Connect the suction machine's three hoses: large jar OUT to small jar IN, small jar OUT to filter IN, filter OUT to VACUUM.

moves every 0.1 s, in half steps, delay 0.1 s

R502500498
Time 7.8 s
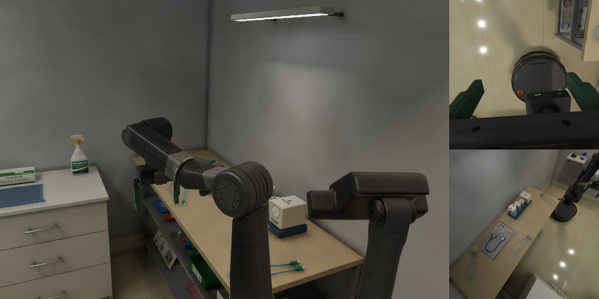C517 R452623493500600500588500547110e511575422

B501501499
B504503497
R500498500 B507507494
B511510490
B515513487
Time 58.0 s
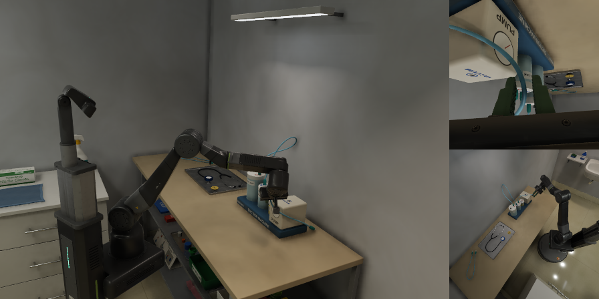C517 R555666601501567574401508494018e467597580

R498498499500500500497
hold
R497498501500500500497
R497498501
R497498501501500498497
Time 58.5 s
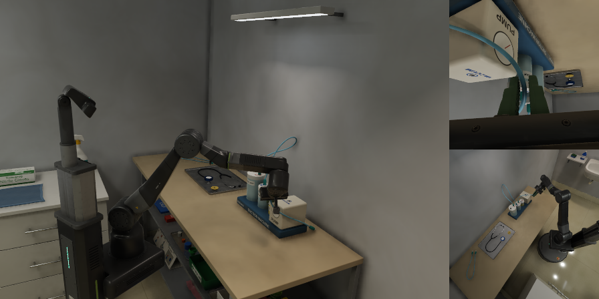C517 R555665601501567574400508494012e467597580

hold
R498498499500500500497
hold
hold
hold
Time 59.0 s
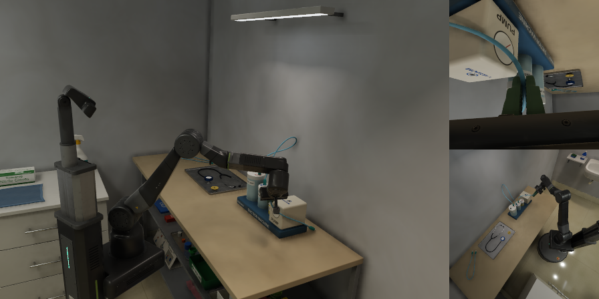C517 R555665600501567574401508494005e467597580

R497492505498502499500
R497480510495506497507
R497460519489512496500
R498440529485518494500
R498426536481520494500
R498422537481522494500
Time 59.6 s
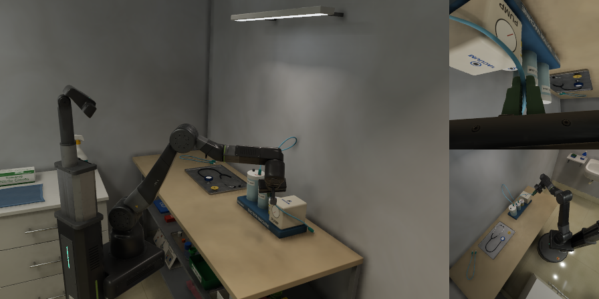C517 R555656605511573568401511504005e457589586

R498422537481522494500
R493422537482524492500
R483434534482522492500
R464456528486518492500
R450490516494516494500
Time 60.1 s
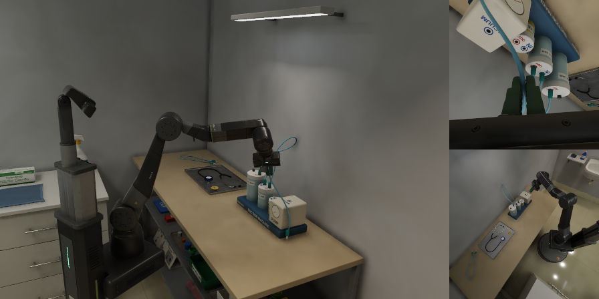C517 R553637615528582550404519521005e441581593

R440524501506514494500
R438548488513510493500
R438558484517510494500
R444554485516508495500
R456544489512506495500
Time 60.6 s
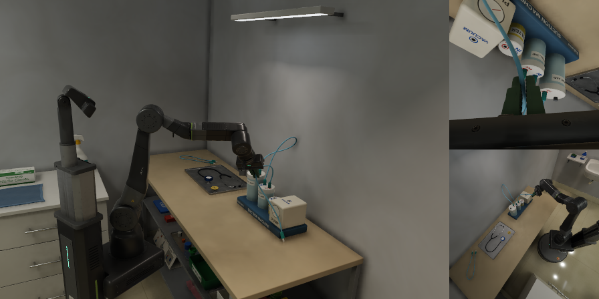C517 R536648613539575554409522535005e424575590

R470530492509504496500
R480518496505504498500
R489508499503502499500
R495502502
hold
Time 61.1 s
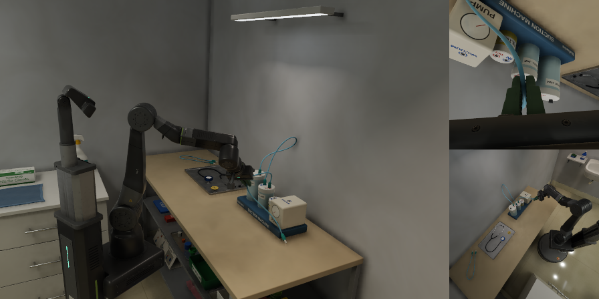C517 R531653612542571556410523538005e420575590

hold
R504512497501506498500
R511530497505514496500
R519552495509524496500
R523566492510532494500
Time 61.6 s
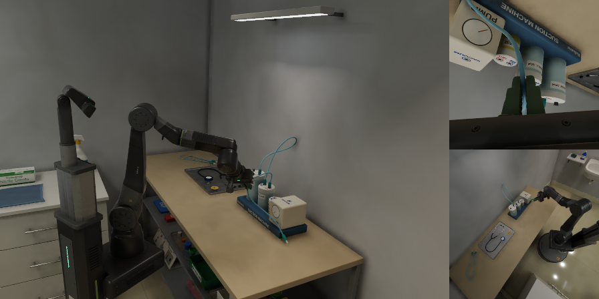C517 R534659611549569554415523548005e422575590

R525576491511536492500
R525574491511536492500
R521564491510530494500
R516550493506524497500
R510532494504516497500
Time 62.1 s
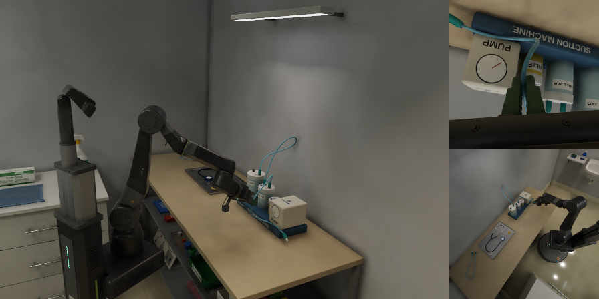C517 R541678609567561542435521573005e432578590

R504518497504510497500
R501508498
hold
hold
hold
